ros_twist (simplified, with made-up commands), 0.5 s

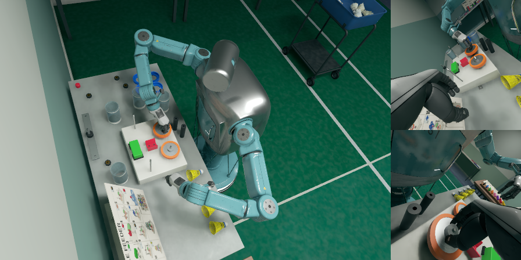R 370 -62 126, -2 1 -100, -26 97 1, 22, tips 15 26 124, 21 63 126, 4 63 125. L 441 298 222, 0 -1 -100, -33 94 -1, 42, tips 15 -18 125, 21 -75 125, 4 -75 125. Base. Camera 657 614 1330, -31 -42 -85, -91 40 13

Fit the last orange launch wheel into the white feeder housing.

right_twist: {linear: {x: 0.001, y: 0.000, z: -0.022}, angular: {x: 0.00, y: 0.00, z: 0.00}}
right_gripper: {position: 0.007}
right_thumb: {thumb_x: 0.000, thumb_y: 0.000, thumb_z: 0.000}
right_index: {index_x: 0.000, index_y: 0.000, index_z: 0.000}
right_middle: {middle_x: 0.000, middle_y: 0.000, middle_z: 0.000}
left_twist: {linear: {x: 0.000, y: 0.000, z: 0.000}, angular: {x: 0.00, y: 0.00, z: 0.00}}
left_gripper: {position: 0.042}
left_thumb: {thumb_x: 0.000, thumb_y: 0.000, thumb_z: 0.000}
left_index: {index_x: 0.000, index_y: 0.000, index_z: 0.000}
left_middle: {middle_x: 0.000, middle_y: 0.000, middle_z: 0.000}
cmd_vel: {linear: {x: 0.000, y: 0.000}, angular: {z: 0.000}}
